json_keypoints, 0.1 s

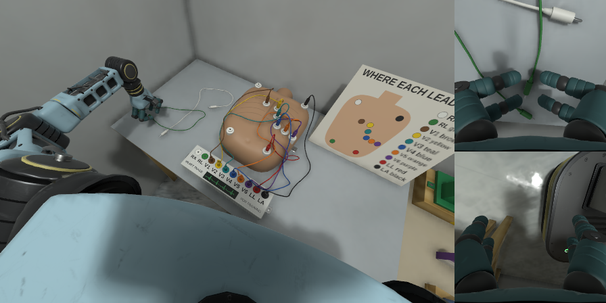R -52 -290 429, -5 0 -100, -5 100 0, 112, tips 19 -66 131, 19 66 131, -19 66 131, -19 -66 131. L 442 493 815, 0 -3 -100, -99 15 -1, 20, tips 19 18 109, 19 -18 109, -19 -18 109, -19 18 109. Base. Head 20 62. Camera 111 23 1359, 44 16 -88, 33 -94 0
{"right": {"points": [-45.9, -289.8, 548.7, -48.0, -355.7, 428.8, -55.2, -224.2, 428.9], "thumb": [18.6, -66.0, 131.1], "index": [18.6, 65.9, 131.1], "middle": [-18.6, 65.8, 131.2], "ring": [-18.6, -65.9, 131.1]}, "left": {"points": [442.0, 496.8, 935.1, 422.2, 495.9, 815.0, 462.2, 489.8, 815.2], "thumb": [18.6, 18.3, 109.4], "index": [18.6, -18.3, 109.3], "middle": [-18.6, -18.0, 108.9], "ring": [-18.6, 18.1, 109.3]}, "base": [0.0, 0.0, 0.000], "head": [0.341, 1.082]}

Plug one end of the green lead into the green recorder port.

{"right": {"points": [-45.8, -290.0, 548.6, -47.9, -355.9, 428.7, -55.2, -224.4, 428.8], "thumb": [18.6, -65.8, 131.2], "index": [18.6, 65.7, 131.2], "middle": [-18.6, 65.7, 131.2], "ring": [-18.6, -65.7, 131.2]}, "left": {"points": [441.1, 500.3, 929.3, 422.3, 504.6, 809.1, 460.2, 490.7, 809.5], "thumb": [18.6, 18.3, 109.3], "index": [18.6, -18.4, 109.3], "middle": [-18.6, -18.8, 109.4], "ring": [-18.6, 18.1, 109.2]}, "head": [0.339, 1.082]}
